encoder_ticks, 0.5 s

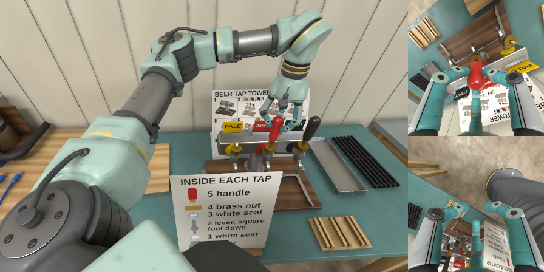R joints 120 54 -98 119 -107 118 63, 396 -260 369, 0 0 -100, -79 62 0, 35, tips 0 -25 147, 22 13 147, -22 13 146. L joints 100 37 -87 85 -125 123 145, 551 223 316, 0 0 -100, -75 66 0, 28, tips 0 22 147, 19 -11 147, -19 -11 148. Torso joints 388. Base. Head 45 42. Camera 86 59 669, 52 53 -67, 71 -71 0
3414,2668,933,3404,832,3389,2764,35,0,-25,147,22,13,147,-22,13,146,3186,2467,1053,3020,623,3446,3701,28,0,22,147,19,-11,147,-19,-11,148,388,0,0,2048,2559,2525

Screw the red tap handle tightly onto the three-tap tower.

3414,2668,933,3405,832,3390,2765,35,0,-26,147,22,13,147,-23,13,147,3187,2466,1049,3020,626,3443,3681,11,0,16,144,9,-6,142,-9,-5,143,388,0,0,2048,2559,2525
